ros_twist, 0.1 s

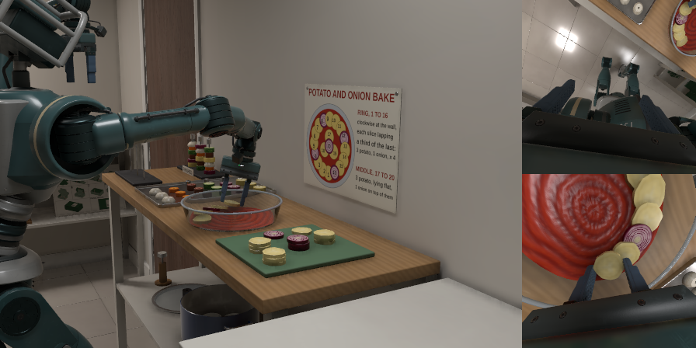R 556 -146 37, -22 12 -97, -73 64 24, 47. L 252 142 389, 0 0 -100, 0 -100 0, 110. Base. Camera -504 -1318 420, 70 69 -19, 70 -71 0

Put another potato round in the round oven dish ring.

right_twist: {linear: {x: -0.003, y: 0.001, z: -0.005}, angular: {x: 0.00, y: 0.00, z: 0.00}}
right_gripper: {position: 0.062}
left_twist: {linear: {x: 0.000, y: 0.000, z: 0.000}, angular: {x: 0.00, y: 0.00, z: 0.00}}
left_gripper: {position: 0.110}
cmd_vel: {linear: {x: 0.000, y: 0.000}, angular: {z: 0.00}}
